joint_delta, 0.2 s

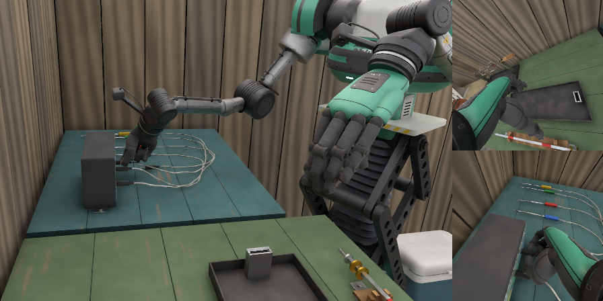R joints 32 12 -11 70 -20 -96 134, 567 -366 36, 48 -10 -87, -51 -84 -18, 2, tips 14 36 104, 18 61 108, 7 45 62, -10 43 56, -22 42 51. L joints 39 33 -18 104 32 -93 22, 549 249 239, 0 0 -100, -100 0 0, 96, tips 15 12 123, 21 -106 124, 4 -106 125, -13 -107 122, -28 -104 102. Torso joints 359. Base. Camera 985 509 422, -63 -71 -33, -76 65 7

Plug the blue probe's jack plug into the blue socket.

R500500499499500500500505t500496500i499503500m500500500r500500500l500500500 B500500500
